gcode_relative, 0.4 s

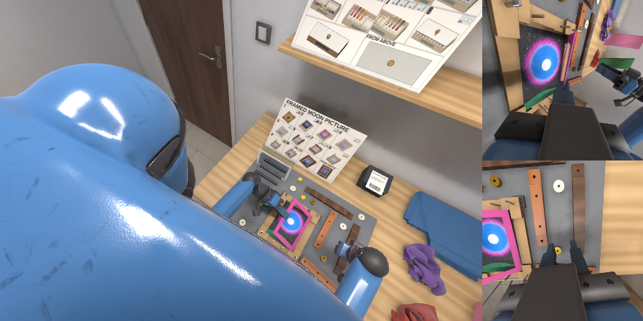R 397 -197 124, 24 3 -97, 22 -98 3, 30. L 365 50 109, 11 -80 -58, 2 -58 81, 1. Base. Camera 80 46 932, 38 35 -86, 68 -74 0

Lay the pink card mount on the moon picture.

T2 G91 G1 X0.2 Y-2.5 Z-3.4 A0.2 B2.0 C0.2 S0.0
